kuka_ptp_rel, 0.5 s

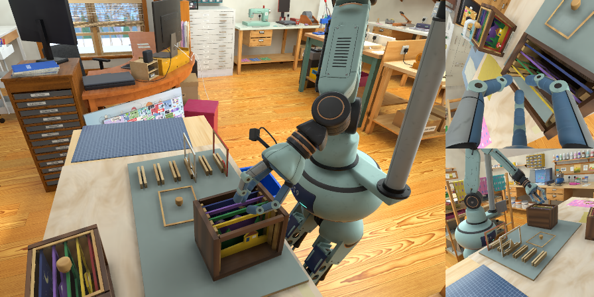R joints -44 2 131 92 -33 112, 418 238 1097, 73 3 -68, -68 -8 -73, 25, tips 0 -23 147, 18 9 146, -16 9 146. Torso joints 289. Base. Camera 635 644 1501, -32 -80 -52, -93 36 2

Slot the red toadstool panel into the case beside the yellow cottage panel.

PTP_REL {A1 22.41, A2 -12.57, A3 8.64, A4 -16.09, A5 31.81, A6 -13.05}
GRIP(25.4)
SET_index({index_x -1.7, index_y -0.5, index_z 1.0})
